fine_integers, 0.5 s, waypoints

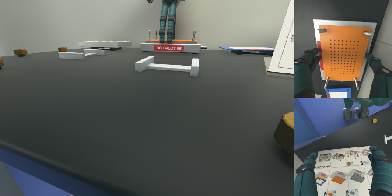R 330 -171 257, 0 0 -100, 0 100 0, 126, tips 0 -75 146, 12 74 147, -12 74 147. L 590 323 45, 1 -1 -100, 93 38 1, 119, tips 0 69 146, 12 -67 147, -12 -67 147. Base. Head 40 25. Camera 156 59 50, 69 58 -42, 64 -77 0
32972,-17146,25663,-1,31413,5,12610,0,-7489,14559,1151,7363,14674,-1152,7363,14674,59038,32319,4461,17468,25940,-28,11877,0,6879,14562,1152,-6723,14663,-1152,-6693,14690,0,0,0,6980,4369

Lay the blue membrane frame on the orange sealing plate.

32973,-17147,25664,-1,31412,5,12610,0,-7487,14559,1151,7360,14675,-1152,7360,14675,58999,32288,6262,17467,25940,-28,12610,0,7482,14562,1151,-7433,14662,-1152,-7396,14689,-21,13,1,6973,4365
